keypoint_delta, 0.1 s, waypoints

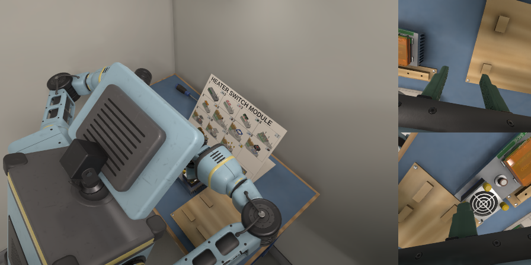R 5 875 510, 0 100 2, -13 -2 99, 0. L -193 846 789, 1 100 0, -62 1 78, 55. Base. Camera 973, 3 76 64, 100 -4 0

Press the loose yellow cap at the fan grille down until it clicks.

R499510501502500498502500498 L502500502499500500499501499 B500500500
